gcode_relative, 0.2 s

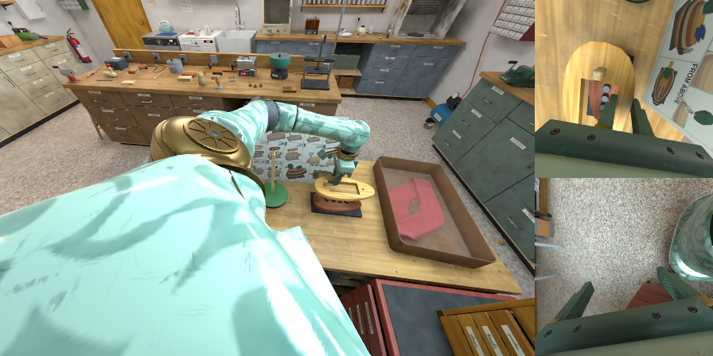R 16 -340 734, -37 -26 -89, 9 94 -31, 110. L 472 408 961, 0 0 -100, 47 88 0, 25. Base. Head 69 48. Camera 61 74 1483, 24 62 -75, 93 -36 0

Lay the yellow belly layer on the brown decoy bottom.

T2 G91 G1 X0.2 Y0.1 Z-14.8 A0.0 B0.0 C0.0 S0.9
